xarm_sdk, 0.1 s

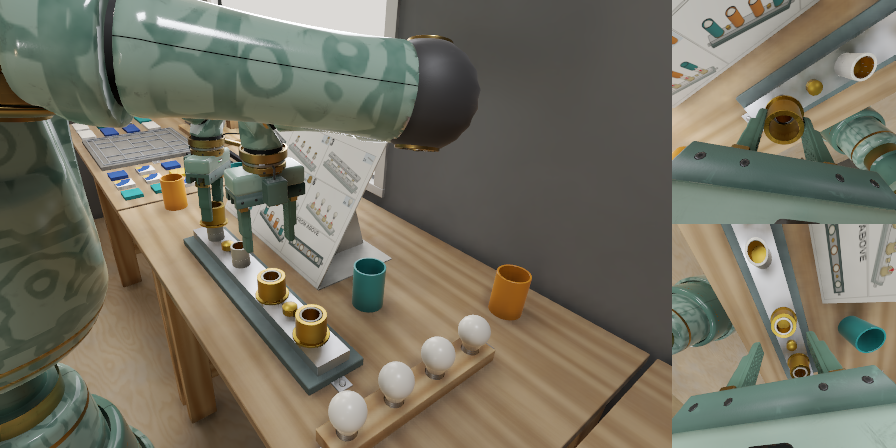R 354 -168 949, 1 0 -100, 94 -35 1, 61. L 419 66 898, -8 -5 -100, -87 -49 9, 47. Base. Camera -55 -611 1298, 70 53 -48, 61 -79 2
right.set_servo_cartesian([354.3, -167.7, 949.2, 179.6, -0.1, 69.3])
right.set_gripper_position(468)
left.set_servo_cartesian([418.8, 65.5, 898.3, 174.9, -0.2, -60.3])
left.set_gripper_position(360)
base.move(0.0, 0.0, 0.0)

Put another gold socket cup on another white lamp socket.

right.set_servo_cartesian([354.0, -167.6, 949.4, 179.7, -0.1, 69.3])
left.set_servo_cartesian([418.1, 64.7, 891.2, 179.2, -0.1, -60.3])
left.set_gripper_position(284)
